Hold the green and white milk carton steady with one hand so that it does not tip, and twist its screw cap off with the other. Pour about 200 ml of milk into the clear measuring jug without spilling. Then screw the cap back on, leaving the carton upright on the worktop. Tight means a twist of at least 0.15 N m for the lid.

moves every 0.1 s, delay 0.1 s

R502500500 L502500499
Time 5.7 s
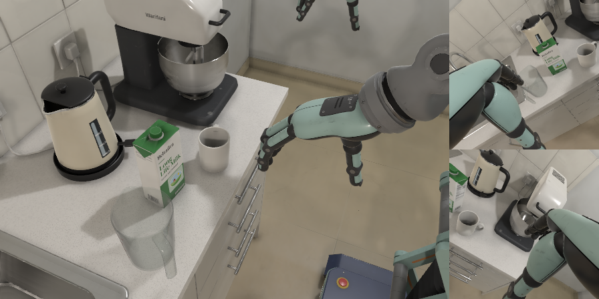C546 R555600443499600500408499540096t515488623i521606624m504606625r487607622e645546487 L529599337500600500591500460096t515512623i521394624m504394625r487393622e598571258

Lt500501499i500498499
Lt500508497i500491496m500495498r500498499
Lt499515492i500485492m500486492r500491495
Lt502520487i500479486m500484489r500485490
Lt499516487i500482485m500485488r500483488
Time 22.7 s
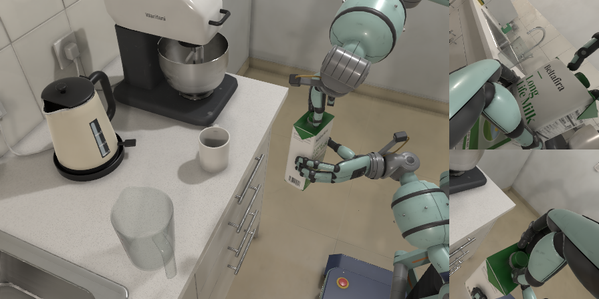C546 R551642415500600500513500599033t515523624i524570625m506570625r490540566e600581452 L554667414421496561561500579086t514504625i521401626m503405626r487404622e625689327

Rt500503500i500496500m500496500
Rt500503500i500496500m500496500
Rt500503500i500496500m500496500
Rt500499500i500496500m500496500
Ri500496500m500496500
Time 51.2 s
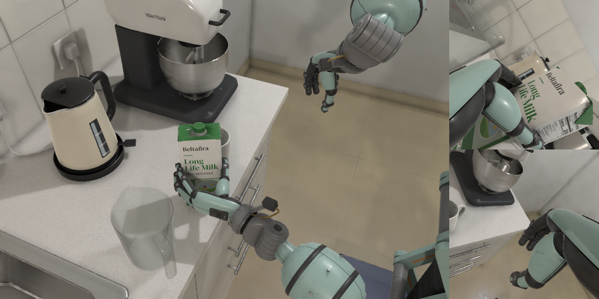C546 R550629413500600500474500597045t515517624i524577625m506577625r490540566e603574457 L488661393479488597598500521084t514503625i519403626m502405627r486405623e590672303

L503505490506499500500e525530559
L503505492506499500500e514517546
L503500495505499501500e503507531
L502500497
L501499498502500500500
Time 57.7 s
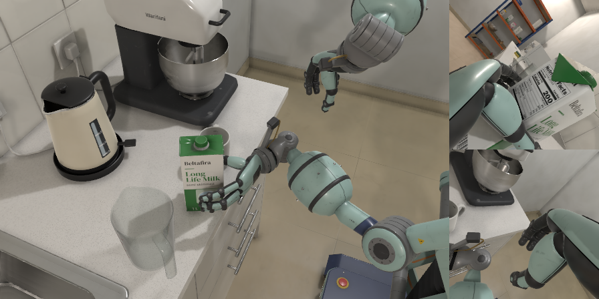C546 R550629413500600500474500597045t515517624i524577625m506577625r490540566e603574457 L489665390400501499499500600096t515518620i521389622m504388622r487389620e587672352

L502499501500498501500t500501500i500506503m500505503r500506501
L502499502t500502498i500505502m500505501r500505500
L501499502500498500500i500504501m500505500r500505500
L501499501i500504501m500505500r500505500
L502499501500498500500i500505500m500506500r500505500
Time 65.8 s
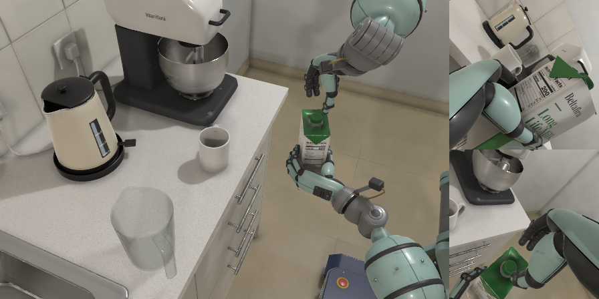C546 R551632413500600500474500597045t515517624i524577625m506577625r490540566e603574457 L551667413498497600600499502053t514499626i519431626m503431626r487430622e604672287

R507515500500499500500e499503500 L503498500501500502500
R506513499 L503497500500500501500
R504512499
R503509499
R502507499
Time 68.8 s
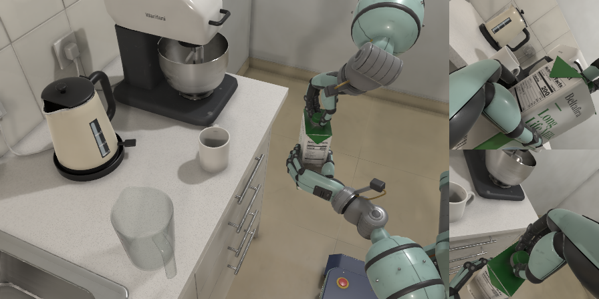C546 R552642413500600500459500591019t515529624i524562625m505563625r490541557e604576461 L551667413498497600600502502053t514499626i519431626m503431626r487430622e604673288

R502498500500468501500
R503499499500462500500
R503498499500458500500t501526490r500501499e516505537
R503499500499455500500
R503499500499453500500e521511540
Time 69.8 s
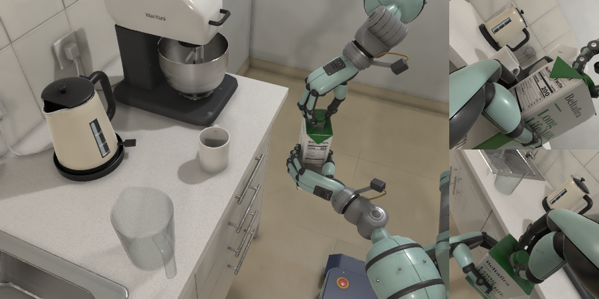C546 R552641413500600501406500465018t515529624i525562625m506563625r490543556e622579492 L551667413498497600600502502053t514499626i519431626m503431626r487430622e605673288

R503499500499468500500
R502499499500468500500
R502499499500467500500e490542501
R502499499500468499500e486554497
R503500501500469499500
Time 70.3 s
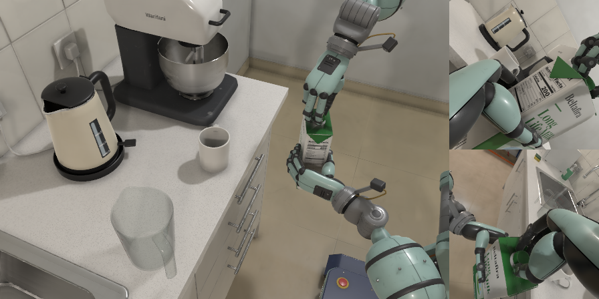C546 R553641413499600500443499418018t515529624i525562625m506563625r490543556e621595495 L551667413498497600600502502053t514499626i519431626m503431626r487430622e605673288

R503500500500470500500
R502499499501474500500 L502499499501500500500t506457497
R502499499501481500500 L502498498
R502499499500490501500
Rm500485493
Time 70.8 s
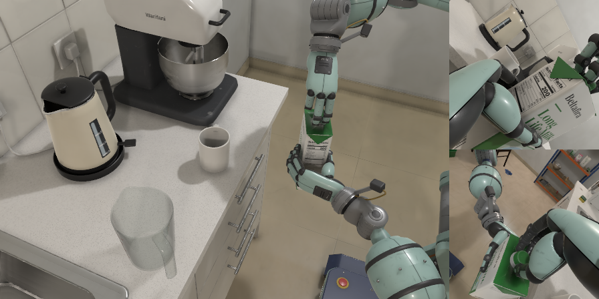C546 R553641413500600499485499401018t514530624i525562625m506563626r490543556e616602491 L551667413498496600600502503053t514499626i519431626m503431626r487430622e605673288

R502499500501500500500 L502498500
hold
hold
R502499499500492500500
R502499500500483500500
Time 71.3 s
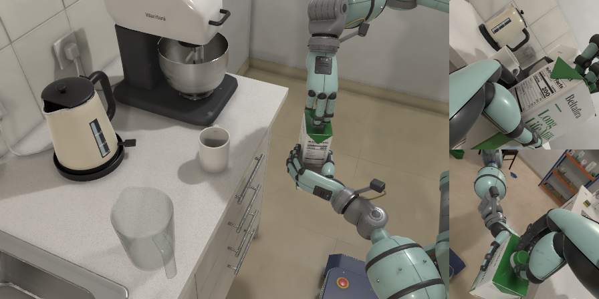C546 R553641414500600500487500401018t514530624i525562625m506563626r490543556e615603490 L551667413498496600600502502053t514499626i519431626m503431626r487430622e605673288

R502499500500474500500
R502499500500467500500
R502499499500461500500
R502499499501457501500e472497455
R502498498501456501500 Lt507457497i501529489r500502500
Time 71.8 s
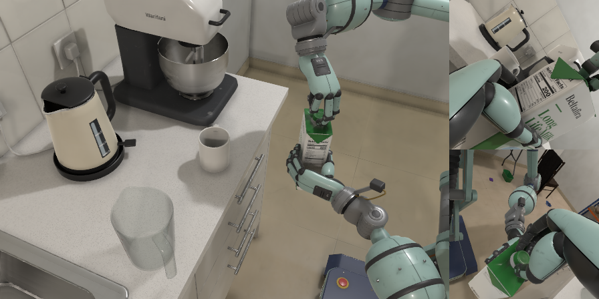C546 R552641414500600499544499410018t514530624i525562625m506564626r490543556e606605476 L551667413498496600600502503053t513499626i519431626m503431626r487430622e605673288

R503498499500458500500e478487452
R503498499500463500500t504526491e482482456
R503498500501469501500e487479462 Li497527490r500503500
R503499500501474501500e490484466
R503498500500480500500
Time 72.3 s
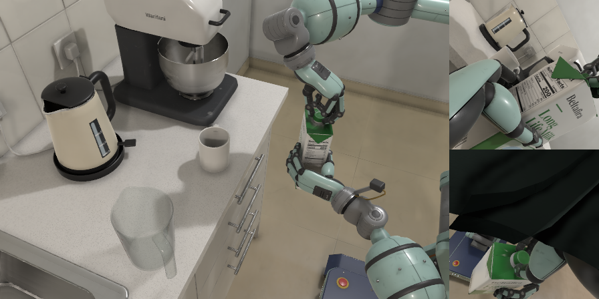C546 R553641414500600500592500460018t514530624i525562625m506563626r490543556e599595459 L551667413498496600600502502053t514499626i523431626m504431626r486430623e605673288

R503497499500489500500 Lt507457497r500504499
R503497499
R503495500
R504494500e496498488
R504496499
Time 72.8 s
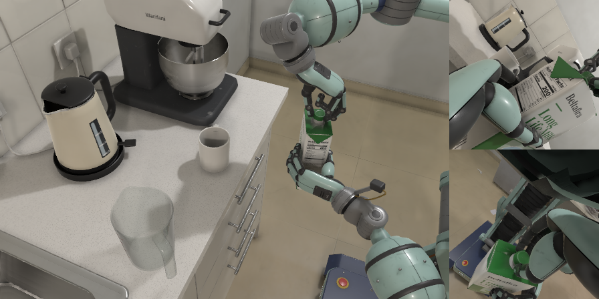C546 R552639414500600499596500473018t514529624i525562625m506563626r490543556e599593457 L551667413498496600600502502053t515499626i522431626m504431626r486430623e605673288

hold
R503500499500499500500
hold
Rt504526490
R504499499
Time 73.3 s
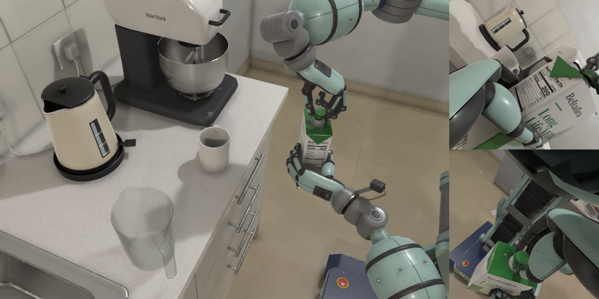C546 R552639414500600500597500474018t514529624i525562625m506563625r490543556e599592456 L551667413498496600600502502053t515499626i522431626m504431626r486430623e605673288

R504497499
R504495499
R504490499e498495488
R503485500e499488486
R503481499e500486485
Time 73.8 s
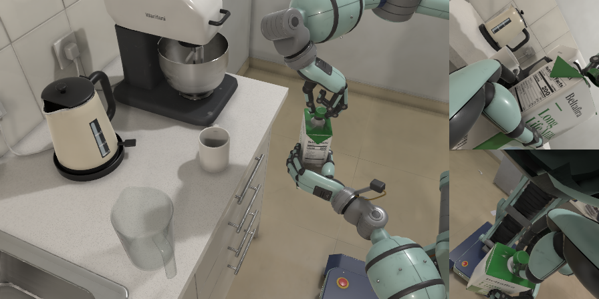C546 R553636414500600500597500474018t515529624i525562625m506563625r490543556e599588456 L551667413498496600600502502053t515499626i522431626m504431626r486430623e605673288

R504481499e499487484 L501498498
R504485499e499491485 L498496496
R503489500e499496486 L493494492500500499500
R503494500 L485490485500500498500
L478487478500500496500
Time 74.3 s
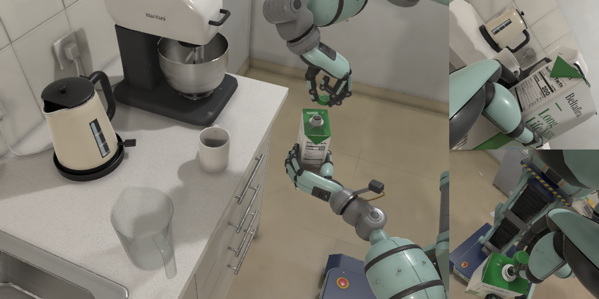C546 R553628414500600500597500474018t515529624i525562625m506563625r490543556e600580454 L549666411498496600600501502053t515499626i522431626m504431626r486430623e603670285

L473482471500500494500
L470478467499500493500
L470475465499500492500
L471474464499499492500e473450477
L473472463500499491500i498528490r501504499e475443478
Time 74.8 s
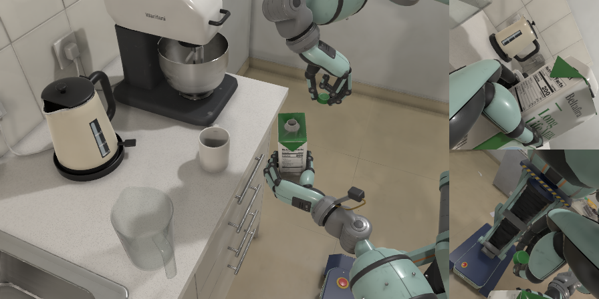C546 R552628414500600500597500474018t515529624i525562625m506563625r490543556e600580454 L532656395498498600599489502053t515499626i522431626m504431626r486430623e591648270

L473471463500500489500e478439481
L473472463499500488500e484441485
L473474463498499489500e490450490
L479480471499499491500e492465496
L486487482500500494500e490480502
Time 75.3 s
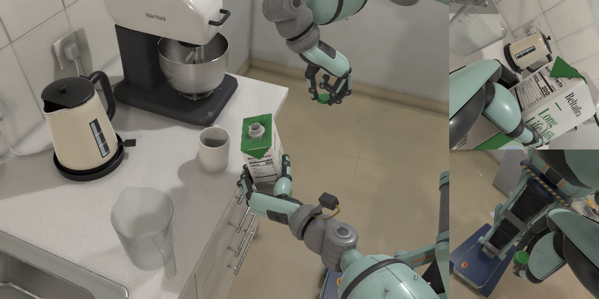C546 R552628414500600500597500474018t515529624i525562625m506563625r490543556e600580454 L517643376497501600595470503053t515499626i521431626m503431626r486430623e587618259

L490491487500500495500e488485506
L489492488500499496500
L489490488500499496500
L488491488500500495500
L485490487500500495500
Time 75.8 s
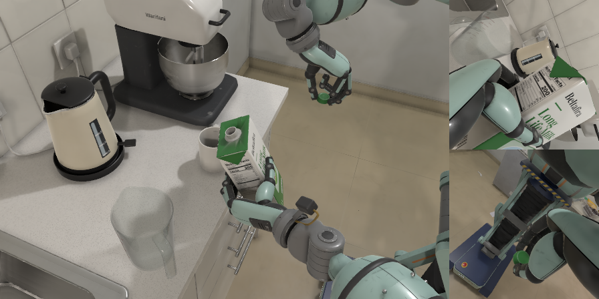C546 R552628414500600500597500474018t515529624i525562625m506563625r490543556e600580454 L510639370497501600592461503053t515499626i521430626m503431626r486430623e586608259

L484491488500500495500
L484490489500500495500
L483488489500500495500
L477487485500500493500
L467488481500500490500t505457497e477493518
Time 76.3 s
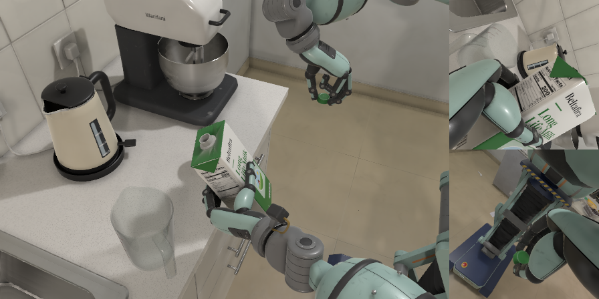C546 R552628414500600500597500474018t515529624i525562625m506563625r490543556e600580454 L499636364498502600588452503053t515499626i521430626m503431626r486430623e583601261

L466491481499500487500e475497521
L473499485498499485500
L485501490499499484500
L498504494499500483500e482498517
L506507497498500483500e486500514
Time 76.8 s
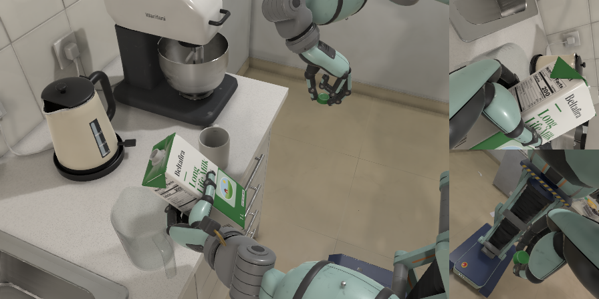C546 R552628414500600500597500474018t515529624i525562625m506563625r490543556e600580454 L485637356498505600572431505053t514499626i521430626m503430626r486430623e577599266

L510507498498499482500e485501514
L510504499499499483500
L509505499499500485500
L506502500499500489500
L505499500500500493500
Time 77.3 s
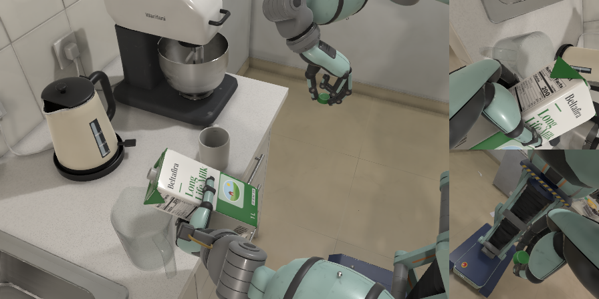C546 R552628414500600500597500474018t515529624i525562625m506563625r490543556e600580454 L488642355500508600549413507053t514499626i521430626m503430626r486430623e576599267

L505498500500500496500
Lt503454495i499530488m501518493r502510497
hold
L502497499500500499500
hold
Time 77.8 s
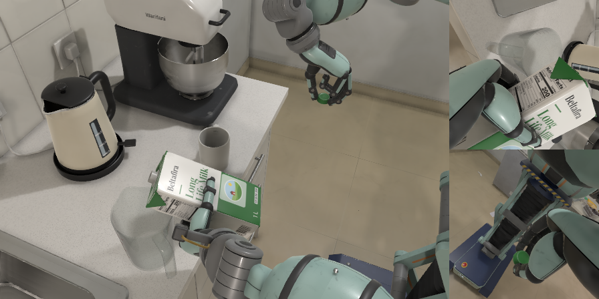C546 R553628414500600500597500474018t515529624i525562625m506563625r490543556e600580454 L489642355500508600545411508053t512499626i521430626m504430626r487429623e575598268

hold
hold
hold
L504496499
hold
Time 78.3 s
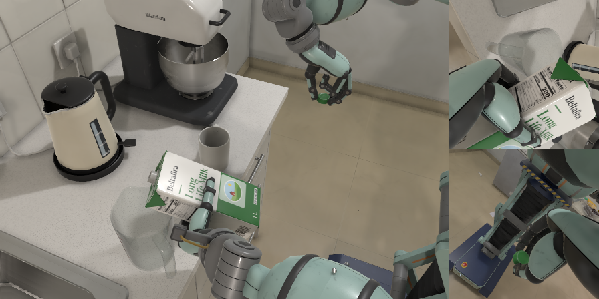C546 R552628414500600500597500474018t515529624i525562625m506563625r490543556e600580454 L489642355500508600545411507053t512499626i521430626m504430626r487429623e575598268

hold
hold
L503499500500500498500
L504506500500499494500
L504513499500498491500
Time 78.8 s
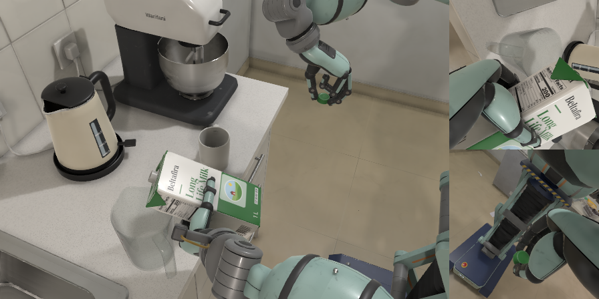C546 R552628414500600500597500474018t515529624i525562625m506563625r490543556e600580454 L489642355500508600543410507053t512499626i521430626m504430626r487429623e575599268

L505512498499499489500
L505507499499500488500e484506517
L505500500499500489500e484505517
L505498499499500490500e484504517
L504494500499500491500e486498517
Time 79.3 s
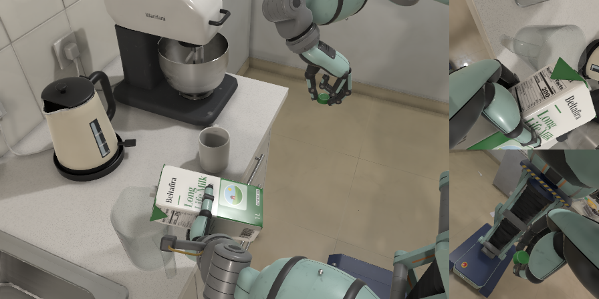C546 R552628414500600500597500474018t515529624i525562625m506563625r490543556e600580454 L490648355500510600525404510053t512499626i521430626m504430626r487429623e572600270

L504495499499500491500
L503494500500500493500
L503496500500500495500
L503496500500500497500
L503496499
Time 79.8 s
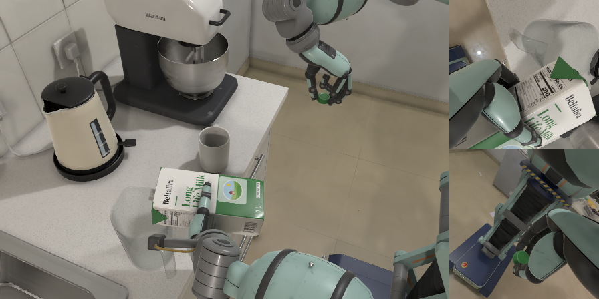C546 R552628414500600500597500474018t515529624i525562625m506563625r490543556e600580454 L491647355502511599513401511053t513499626i521430626m504430626r487430623e571599272

Ri497487496m499485492
hold
L503497499500500499500
hold
hold
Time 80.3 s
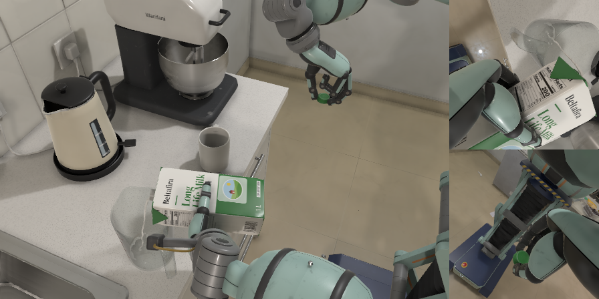C546 R552628414500600500597500474018t516529624i524562625m505562624r490543556e600580454 L491647355502511599512401511053t513499626i521430626m504430626r487430623e571599272

hold
hold
Rt501527490m500486494
L502497500500500499500
hold
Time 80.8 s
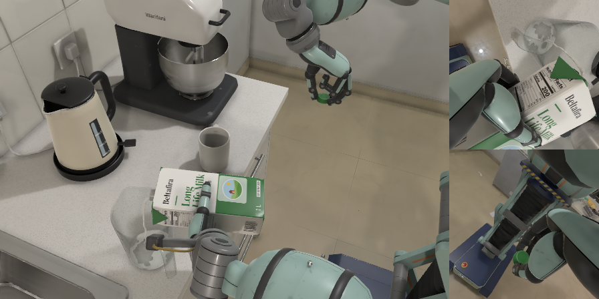C546 R552628414500600500597500474018t516529624i524562625m505562625r490543556e600580454 L491647355502511599512401511053t513499626i521430626m504430626r487430623e570599273

L503497499
hold
L503497499
L503497500500500499500
hold
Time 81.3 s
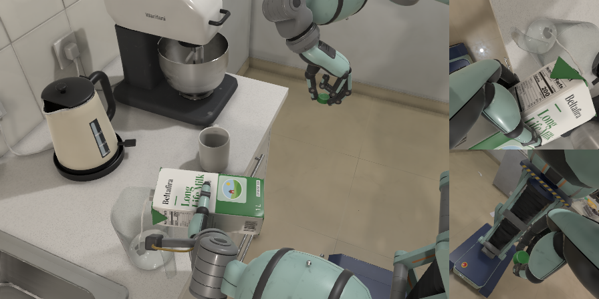C546 R552628414500600500597500474018t515529624i524562625m505563625r490543556e600580454 L491646355502511599511401511053t513499626i521430626m504430626r487430623e570599273

hold
Rt501526490i497486495
hold
hold
hold
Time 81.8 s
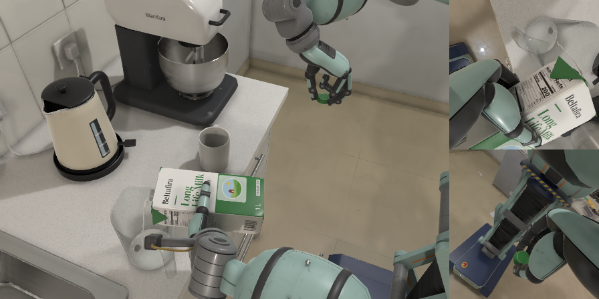C546 R552628414500600500597500474018t515529624i524562625m505563625r490543556e600580454 L491646355502511599510401511053t513499626i521430626m504430626r487430623e570599273

hold
hold
hold
hold
hold
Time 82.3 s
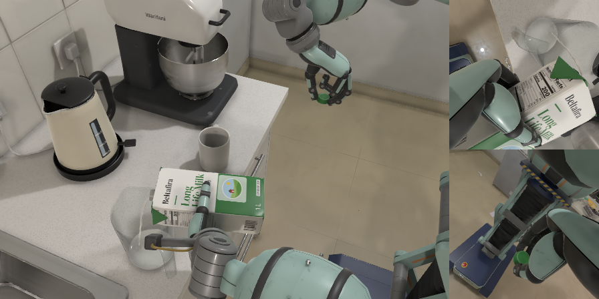C546 R552628414500600500597500474018t515529624i524562625m505563625r490543556e600580454 L491646355502511599510401511053t513499626i521430626m504430626r487430623e570599273

hold
L503497499500500499500
hold
L502496499500500499500
L502496500500500498500
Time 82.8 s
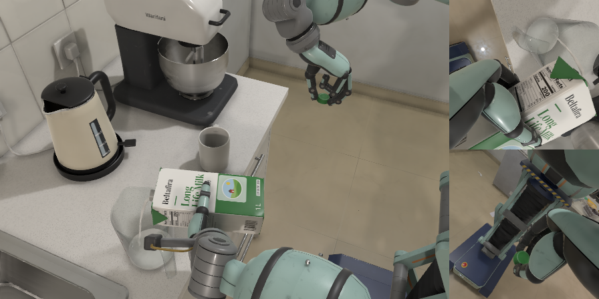C546 R552628414500600500597500474018t515529624i524562625m505563625r490543556e600580454 L491646355502511599509401511053t513499626i521430626m504430626r487430623e570599273

L503497500
L503497499500500499500
L503497499500500499500
hold
hold
